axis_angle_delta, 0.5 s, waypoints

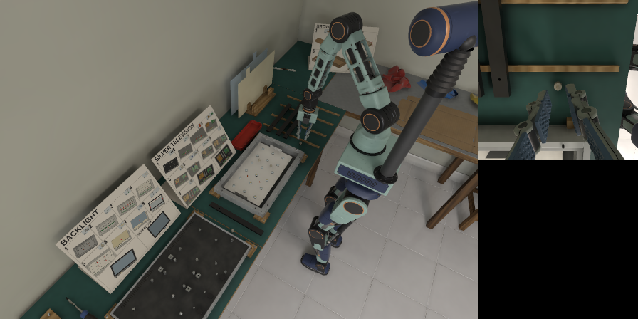R 346 -118 59, 0 1 -100, -96 -26 0, 24. Base. Camera 15 1049 1226, 34 -55 -76, -84 -54 0

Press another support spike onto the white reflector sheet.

position: 0.1 0.1 -1.2; rotation: -0.96 -0.09 0.25 0.6
base: 0.0 0.0 0.0
